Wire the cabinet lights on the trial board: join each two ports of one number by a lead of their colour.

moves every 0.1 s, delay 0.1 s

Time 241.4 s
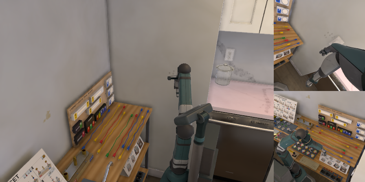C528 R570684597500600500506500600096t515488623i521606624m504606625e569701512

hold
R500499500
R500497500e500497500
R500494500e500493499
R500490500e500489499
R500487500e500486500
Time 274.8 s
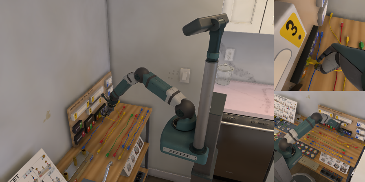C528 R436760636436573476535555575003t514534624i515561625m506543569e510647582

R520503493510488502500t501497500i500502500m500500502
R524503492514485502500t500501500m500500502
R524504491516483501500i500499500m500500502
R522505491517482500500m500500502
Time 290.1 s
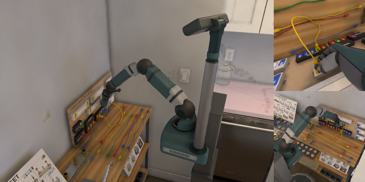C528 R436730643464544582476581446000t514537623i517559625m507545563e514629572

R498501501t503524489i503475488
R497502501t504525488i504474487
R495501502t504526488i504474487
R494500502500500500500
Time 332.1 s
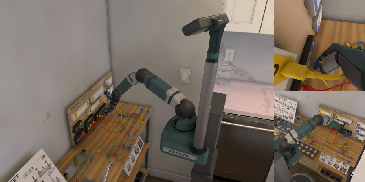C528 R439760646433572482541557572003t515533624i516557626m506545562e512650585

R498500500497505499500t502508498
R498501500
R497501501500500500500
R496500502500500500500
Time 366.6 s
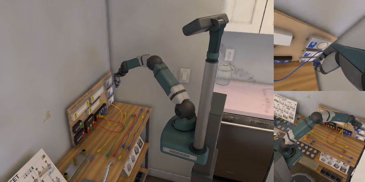C528 R463712676498600501445498583001t514535623i516558624m507545562e530628586

R503500499506490495500
R502500499503495497500
hold
hold
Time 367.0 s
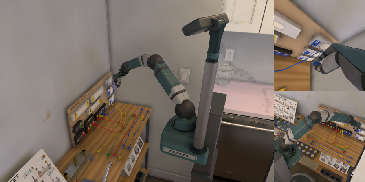C528 R464712676504600508434496575001t514535623i516558624m507545562e531627585

R500500500500500500500
hold
R499500500498503502500
R498500501495507504500
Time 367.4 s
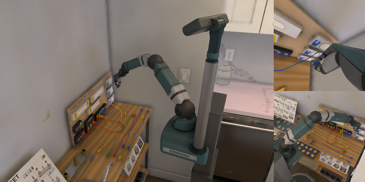C528 R464712676504600508435496576001t514535623i516558624m507545562e531627585

R497499502493512506500
R496499502490516508500
R495499502488519509500
R496500502487522510500
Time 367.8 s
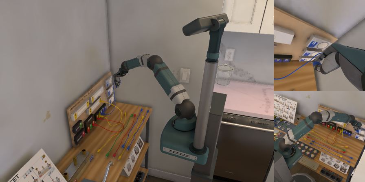C528 R462712676492599494455502589001t514535623i516558624m507545562e530630587

R496501502486525511500
R497500502486526511500
R497500502486526511500
R497500502487526510500
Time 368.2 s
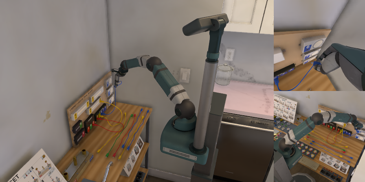C528 R459712677470594481489516598001t514535623i516558624m507545562e529633589

R496500502487526510500
R496501501487527509500
R496501500487526509500
R496501501488525508500
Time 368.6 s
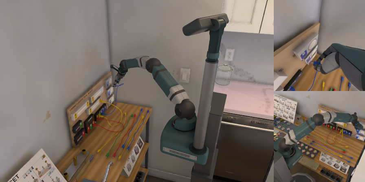C528 R457712677449584480524536590001t514535623i516558624m507545562e528635590

R495500501490522506500
R494500501492518505500
R492501502495512503500
R491500503
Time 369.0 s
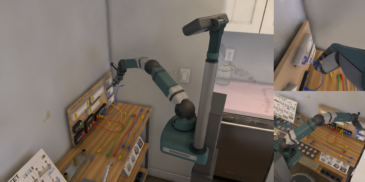C528 R454712678438577485542548577001t514535623i516558624m507545562e527637590

R493500502
R497500501500500500500
R499500500
hold
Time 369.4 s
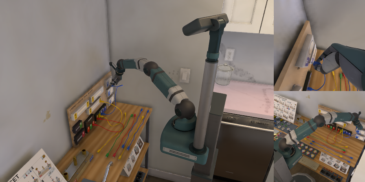C528 R452712678437577485543550575001t514535623i516558624m507545562e525641591

hold
hold
R498500501
R496500502
R496500502
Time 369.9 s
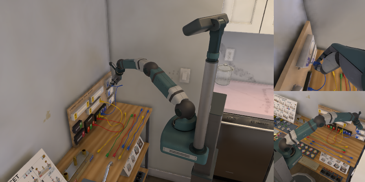C528 R451712679437577485543550575001t514535623i516558624m507545562e525642592

R496500501
R496500501500500500500
R495500501
R496500501
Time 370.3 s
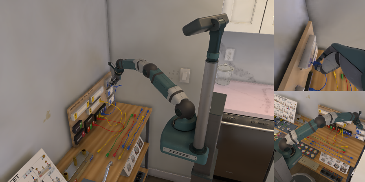C528 R449712680437576485543550575001t514535623i516558624m507545562e524645592

R496499501
R496499500
R495500500500500500500
hold
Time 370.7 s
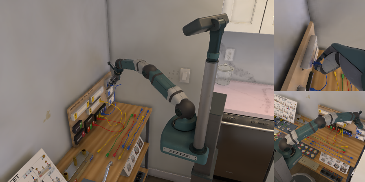C528 R448712680437576485543550575001t513536623i516558624m507545562e523647593

hold
hold
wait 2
R496500500500500500500t504522491i504478490
R495500500t505524490i505475489
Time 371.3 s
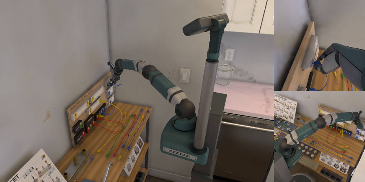C528 R448712680437576485543550575000t513536623i516558624m507545562e523648593

R493500499t505524490
R490499499i504474488
R488499500500500500500t507523490
R488500501
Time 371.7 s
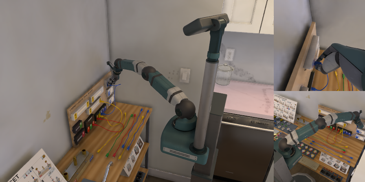C528 R446711680437576484543551575000t510538622i516559625m507545562e521652594

R491500500500500500500
hold
R496501500
R499501500
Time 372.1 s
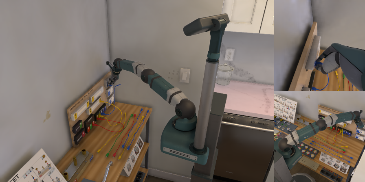C528 R445711681437576484543551574000t509538622i517559625m507545562e521655594

R500501500
Rt508523490i504474488
hold
hold
Rt504512496i502487495
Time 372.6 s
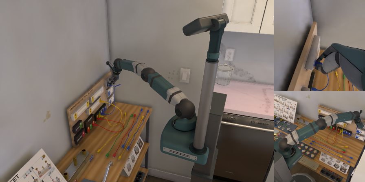C528 R445712681437576484543551575000t510538622i516559625m507545562e521652594

R499500499t501500500i501500500
R500500500t501498500i501502500
R501499500t500496500i500503500
R507494500500501500500t502491501i499507500m500499503
R514488501501501500500t504491501i499508500m500499506
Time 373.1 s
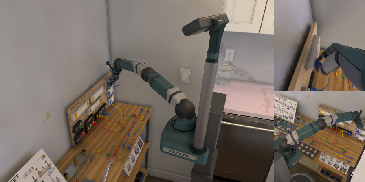C528 R446711681437576484543551575003t510535622i517561625m507545562e521652594

R523481503503498499500t504493501i499504500m500500506
R530477504505494498500t503497501m500500506
R537478504508488495500m500500506
R542483502510482493500m500499504
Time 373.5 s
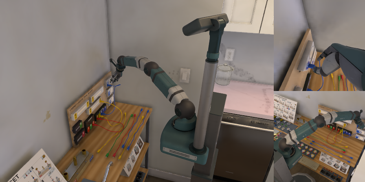C528 R455704682439578485541547578014t514526624i516568625m507544569e527639592

R541494497512479492500t501500500m500500502
R536506491513478491500m500500501
R529516487513478491500
R522521485512478490500
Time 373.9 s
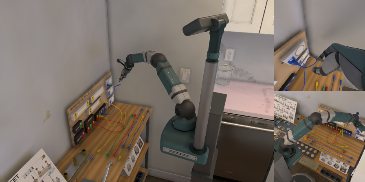C528 R474703679456588484516525595014t515526624i516568625m507543573e538622585

R516524484512477490500
R513525483513477490500
R510525482513477489500
R509525482513478489500
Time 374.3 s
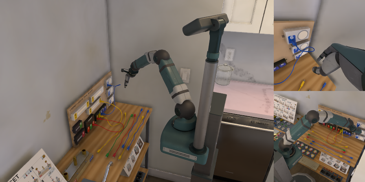C528 R480712673472595489489509599014t515526624i516568625m507543574e540618583

R508526483513478489500
R507526483513478489500
R506526482513479488500
R506527482514479488500
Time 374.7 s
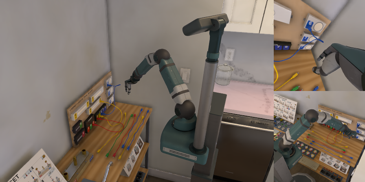C528 R485723666491600502458494590014t515526624i516568625m507543574e539617581

R506528482514479488500
R506529482514479488500
R506530482515480488500
R507533482515480488500
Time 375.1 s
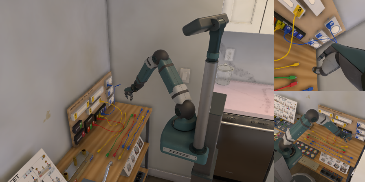C528 R488737658507597525427488567014t515526624i516568625m507543574e536620582

R507535484515481487500
R507538485514482487500
R506537489513485489500
R505535493511488491500
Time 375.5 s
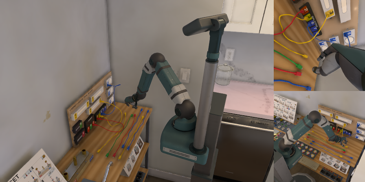C528 R491750652514588546411491545014t515526624i516568625m507543574e533626585

R504529498508492494500
R503521501504496497500
R501511502
R500503501500500500500
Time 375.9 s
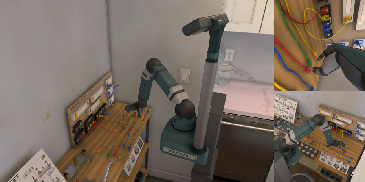C528 R493762651516580558406496533014t515526624i516568625m507543574e529636591

hold
R500500499
hold
R500500500
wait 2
R497505496500499500500t500502500i500499500
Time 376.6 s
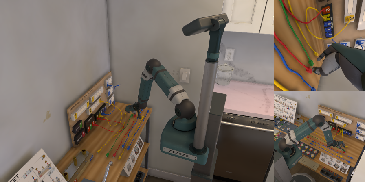C528 R493763652516580558406496533014t515526624i516568625m507543574e529636591

R495510492500498500500t501511498i501490498m500500499
R495512492t500504499i500497499m499500500
R496512495500499500500t501513497i501488497m500500498
R498510497t500501500i500499500m500500501
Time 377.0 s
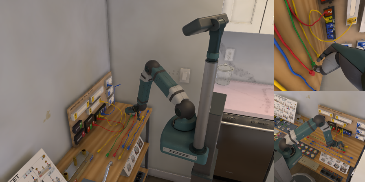C528 R491766649515580558405496531005t516533623i516562624m506543573e527639591

R499507500t501507498i501493498m500500498
R501505504t499491502i499508502m500501502
R502502507500501500500
R503501508500501500500
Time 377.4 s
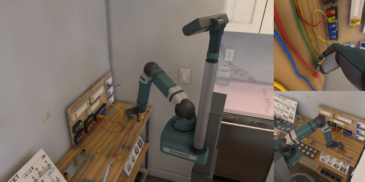C528 R491770650515580558405496531002t515535623i516561624m506544573e526642593

R503502508500501500500t500494502
R501502505500501500500t501495501
hold
Rt502496501
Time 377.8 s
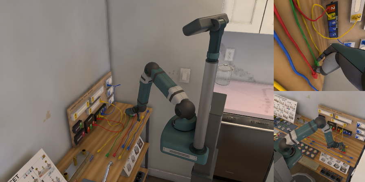C528 R492770652516580558405496532011t514529624i515565625m507544575e527643593

hold
hold
Rt502504500i500497500
Rt502505500
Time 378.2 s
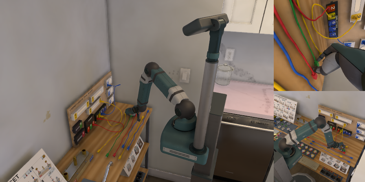C528 R492770652516580558405496532011t514529624i515565625m507544575e527643593

Ri500497500
Rt502505500i500497500
R499502500t502505500i500497500
Rt502506500i500496501
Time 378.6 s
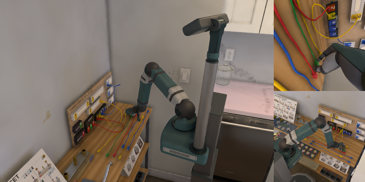C528 R492770653516580558405496532005t513533625i516561625m507544575e527643594

Rt502506500i500496501
Rt502502500i500498500
Rt502508497i501493497m500499499
Rt503515494i502487494m500500497
